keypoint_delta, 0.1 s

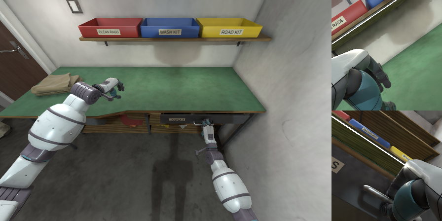R 280 695 486, -1 37 93, 0 -93 37, 0, tips 19 50 151, 27 63 152, 7 62 150. L -306 478 581, 7 91 41, -15 42 -90, 32, tips 22 -32 153, 30 -84 155, 6 -84 154. Base. Head 0 49. Camera 1402, 0 75 66, 100 0 0

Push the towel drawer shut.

R500499505500500499500500499t506526488i502485493m500499499 L500500500499501496501498504t500501500i500499500m500500500 B500500500
